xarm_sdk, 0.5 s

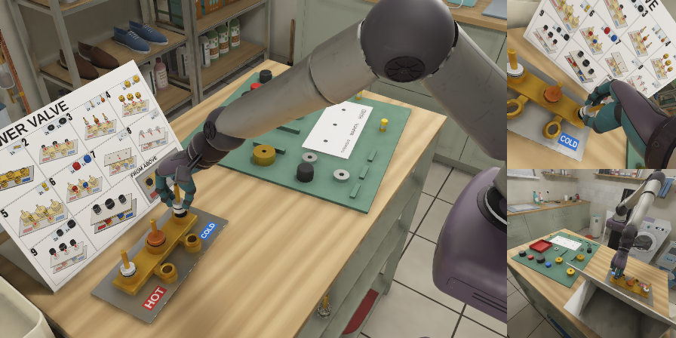R 631 239 936, 0 0 -100, 98 18 0, 18, tips 15 30 124, 24 63 125, 7 63 125, -10 43 56, -22 42 51. Base. Camera 115 682 1577, 45 -62 -64, -81 -59 0
arm.set_servo_cartesian([630.9, 239.2, 936.3, 180.0, -0.1, 100.1])
arm.set_gripper_position(160)
arm.move_thumb(15.3, 30.0, 124.3)
arm.move_index(24.3, 62.9, 125.0)
arm.move_middle(7.1, 63.3, 125.4)
arm.move_ring(-9.9, 42.8, 55.7)
arm.move_little(-21.7, 41.6, 50.8)
base.move(0.0, 0.0, 0.0)

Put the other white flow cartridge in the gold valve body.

arm.set_servo_cartesian([630.8, 237.3, 914.9, 180.0, -0.1, 100.1])
arm.set_gripper_position(25)
arm.move_thumb(16.4, 48.3, 118.3)
arm.move_index(22.6, 54.0, 122.1)
arm.move_middle(6.5, 53.8, 121.3)
arm.move_ring(-10.2, 42.6, 55.6)
arm.move_little(-21.4, 41.6, 50.9)
base.move(-0.1, -0.1, 0.0)
